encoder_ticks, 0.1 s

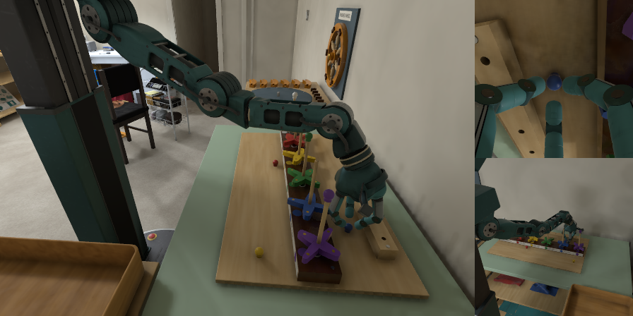R joints 21 57 36 -9 -54 -157, 681 -231 51, 6 8 -100, -78 63 0, 22, tips 0 -19 153, 17 10 153, -17 10 153. Torso joints 619. Base. Camera 476 -694 476, -10 85 -51, 99 11 -1
2287,2701,2460,1944,1432,260,22,0,-19,153,17,10,153,-17,10,153,619,0,0,2048

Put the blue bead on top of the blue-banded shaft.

2288,2708,2408,1943,1478,269,22,0,-19,153,16,10,152,-16,10,152,619,0,0,2048
